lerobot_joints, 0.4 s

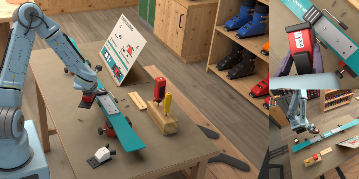R joints 119 -38 125 134 -55 -61 -114, 474 208 151, 37 50 -78, 81 -59 1, 45. Torso joints 568. Base. Camera 38 -1106 1069, 37 75 -55, 91 -41 5
{"j1.pos": 119.1, "j2.pos": -37.8, "j3.pos": 124.8, "j4.pos": 133.5, "j5.pos": -55.2, "j6.pos": -61.2, "j7.pos": -114.4, "grip.pos": 63, "t1.pos": 568.4, "forward.pos": 0.0, "left.pos": 0.0, "turn_left.pos": 0.0}

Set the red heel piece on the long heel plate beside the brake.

{"j1.pos": 133.0, "j2.pos": -42.9, "j3.pos": 125.8, "j4.pos": 120.0, "j5.pos": -69.9, "j6.pos": -84.2, "j7.pos": -117.0, "grip.pos": 50, "t1.pos": 567.0, "forward.pos": 0.0, "left.pos": 0.1, "turn_left.pos": 0.0}
